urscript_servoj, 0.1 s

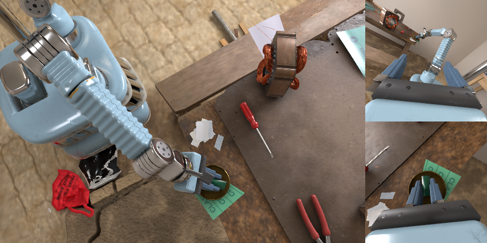R joints 101 -1 27 97 31 34 124, 263 -733 693, 48 -42 -77, -67 -74 -1, 22. L joints -19 -5 -24 117 60 94 91, 335 105 868, -18 -98 -7, -90 14 41, 94. Torso joints 218. Camera 176 -809 1465, 12 33 -94, 86 -50 -6
servoj([1.7687, -0.0164, 0.4658, 1.6971, 0.5444, 0.6010, 2.1637]) # right
rq_move(194) # right
servoj([-0.3334, -0.0823, -0.4228, 2.0453, 1.0477, 1.6432, 1.5821]) # left
rq_move(0) # left
set_torso([0.218])

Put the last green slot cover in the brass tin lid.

servoj([1.7682, -0.0168, 0.4666, 1.6968, 0.5407, 0.6015, 2.1676]) # right
rq_move(118) # right
